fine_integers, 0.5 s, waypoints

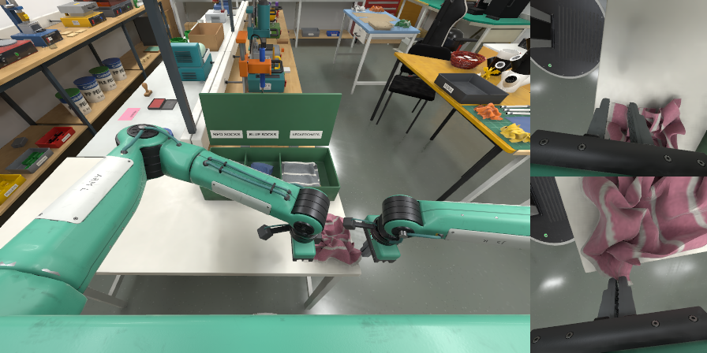R 360 -299 37, 1 0 -100, 100 -2 1, 2. L 351 -89 77, 2 0 -100, 100 -1 2, 26. Base. Head 0 49. Camera 133 -2 634, 66 0 -75, 0 -100 0
35951,-29878,3656,22363,21979,33,240,35066,-8940,7675,22277,21998,198,2627,0,0,0,-13,8488

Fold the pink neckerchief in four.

35952,-29874,3649,22365,21979,33,552,34522,-12540,3943,22242,21921,305,2627,0,0,0,-13,8482
